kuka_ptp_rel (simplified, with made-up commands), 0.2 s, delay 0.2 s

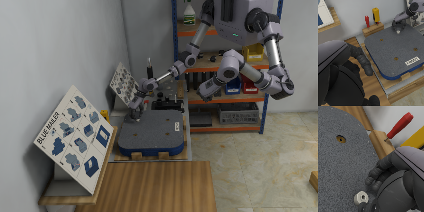R joints 28 0 48 13 -41 -22, 614 -238 116, 0 0 -100, 97 25 0, 29, tips 15 25 124, 23 70 125, 5 69 125, -11 40 66, -27 38 59. L joints 19 43 120 80 -102 9, 432 302 462, -36 -22 -91, -79 58 17, 20, tips 16 -22 108, 23 -71 110, 5 -43 74, -11 -40 66, -27 -38 60. Torso joints 647. Base. Camera 1139 1235 1143, -36 -77 -52, -88 46 -7

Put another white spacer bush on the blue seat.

R: GRIP(32.8)
L: GRIP(19.8)
